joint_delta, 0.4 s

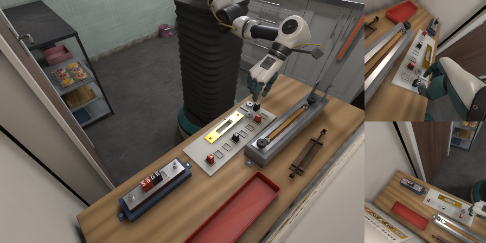R joints 44 0 54 -38 -99 89, 569 -338 71, 0 0 -100, -9 -100 0, 16, tips 15 25 124, 15 69 126, 6 43 74, -10 40 66, -21 39 59. Torso joints 396. Base. Camera 846 -874 551, -56 38 -73, 63 78 -8

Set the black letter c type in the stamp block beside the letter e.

R497506460508536523501t500500500i500500500m500500500r500500499l501500501 B500500500
